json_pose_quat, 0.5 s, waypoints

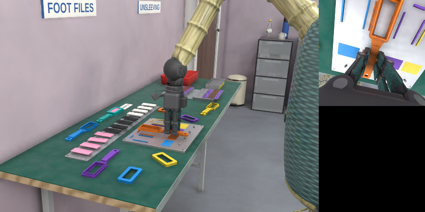R 613 -130 41, 1 1 -100, 11 -99 0, 21. Camera 108 985 503, 43 -85 -29, -89 -46 3
{"arm": {"position": [0.613, -0.130, 0.041], "rotation": [0.002, -0.998, -0.057, -0.005], "gripper": 0.021}}

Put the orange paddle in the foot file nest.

{"arm": {"position": [0.614, -0.129, 0.027], "rotation": [0.003, -0.998, -0.057, -0.005], "gripper": 0.034}}
